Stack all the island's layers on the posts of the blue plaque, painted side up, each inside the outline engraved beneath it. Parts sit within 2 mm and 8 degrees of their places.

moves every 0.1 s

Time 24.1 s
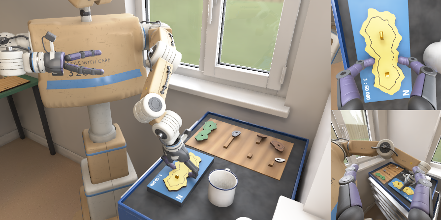C529 R447562441597507525524508403126t500426646i500574647e342594413 L512653420522595524581496442052t500535636i500467635e497564454

L500487503
L502479505i500499501
L505472512499499501500i500499500
L510472523498498502500t500496495i500503494
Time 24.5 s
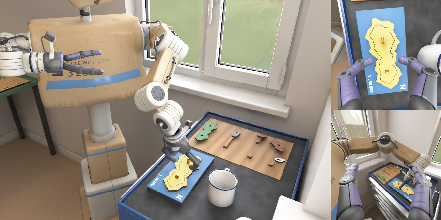C529 R447562441597507525524508403126t500426646i500574647e342594413 L513644422521595523582496442054t500536636i500466636e502556455

L518480537497498503500t500495493
L524488550495498504500i500503496
L526492557494497505500i500504499e573481543
L526494559494497506500i500505500e565485550
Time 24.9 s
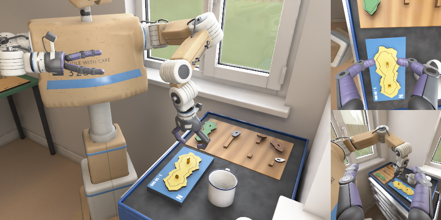C529 R448562441597507525525508403126t500426646i500574647e342594413 L523640441515598515584495446044t500531630i500470631e531545469

L526497560495497506500t500499500e557494554
L527499560495496505500t500498500e552502560
L528501559495496505500t500496501e545507565
L527503560495496506500t500497500e539510573
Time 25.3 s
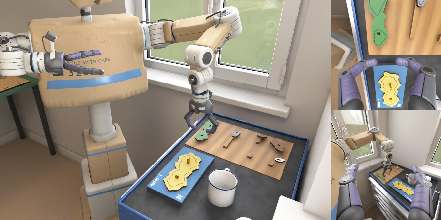C529 R448562441597507525525508403126t500426646i500574647e342594413 L534640465507600507587497450038t500528630i500474631e554544495

L525504557495497505500
L523506553496497505500
L517511540497498504500
L510516527498498502500
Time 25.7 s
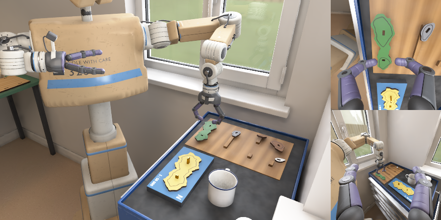C529 R448562441597507525524508403126t500426646i500574647e342594413 L542643483500600500588500453037t500527630i500474631e563552526

L505518513
L501516505
L499509501500500500500
L499502501e500505500
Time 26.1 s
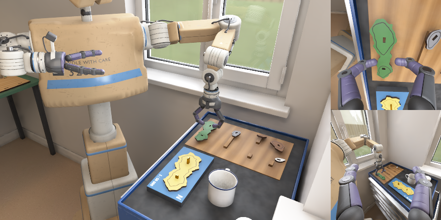C529 R448562441597507525524508403126t500426646i500574647e342594413 L544650486500600500589500454037t500527630i500474631e564556529

hold
hold
hold
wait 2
L498498500
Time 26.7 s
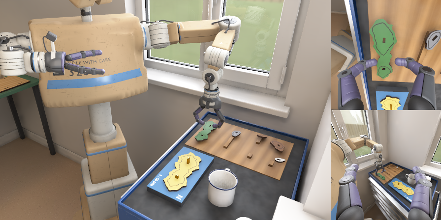C529 R448562441597507525524508403126t500426646i500574647e342594413 L544650487500600500589500454037t500527630i500474631e564557530

L497498499
L496498498
hold
hold
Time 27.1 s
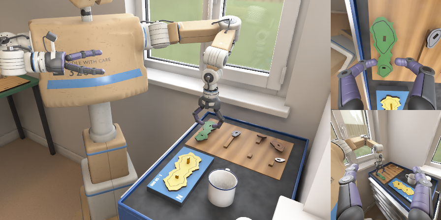C529 R448562441597507525524508403126t500426646i500574647e342594413 L543650486500600500589500454037t500527630i500474631e564557529

hold
L500505501
L500510502
L499511502
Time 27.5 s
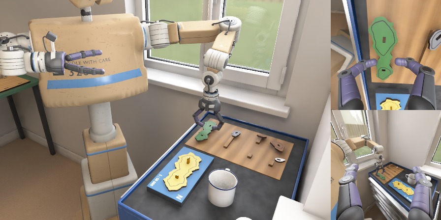C529 R448562441597507525524508403126t500426646i500574647e342594413 L543653486500600500589500454037t500527630i500474631e564558528

L499509501e500508496
L499507501
L499506501
L499503501
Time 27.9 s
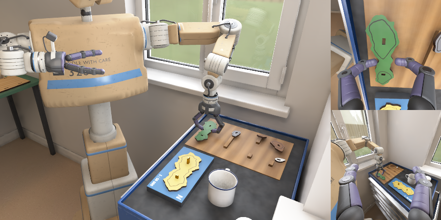C529 R448562441597507525524508403126t500426646i500574647e342594413 L544656486500600500589500454037t500527630i500474631e564560528

hold
hold
Lt500495500i500505500
Lt500490500
Li500505500
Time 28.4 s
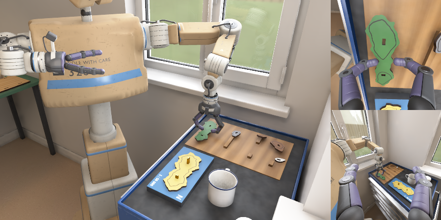C529 R448562441597507525524508403126t500426646i500574647e342594413 L544656486500600500589500454032t500524630i500476631e564560528

Lt500501500i500505500
Lt500501498i500509496
Lt500495496i500516492
Lt500488493i500519488
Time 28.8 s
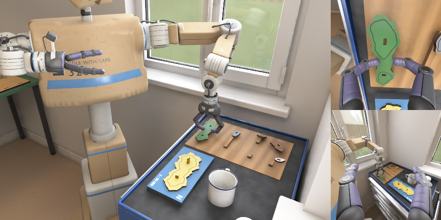C529 R448562441597507525524508403126t500426646i500574647e342594413 L544656486500600500589500454028t500524630i500480630e564560528

L498496500i500518490
L498492500t500485493i500520490
L499488500
L499486501
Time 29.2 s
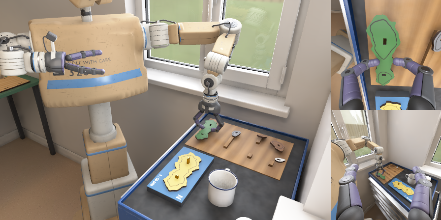C529 R448562441597507525524508403126t500426646i500574647e342594413 L543655486500600500589500454027t500523630i500479631e564560528

L499486501t500486492i500521488
L499488501
L499492501
hold
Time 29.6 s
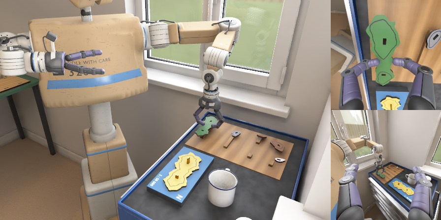C529 R448562441597507525524508403126t500426646i500574647e342594413 L544650486500600500589500454027t500523631i500479631e564559530

hold
hold
L498490499
L496482495
L490479483
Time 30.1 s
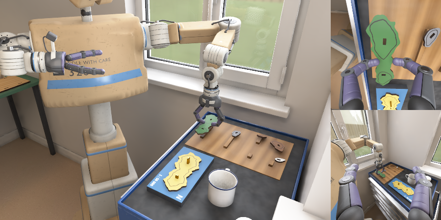C529 R448562441597507525524508403126t500426646i500574647e342594413 L543647485500600500589500454027t500523631i500479631e564557529

L484481469501500499500
L479486457
L475490448500499500500
L473494446499499500500e481486441
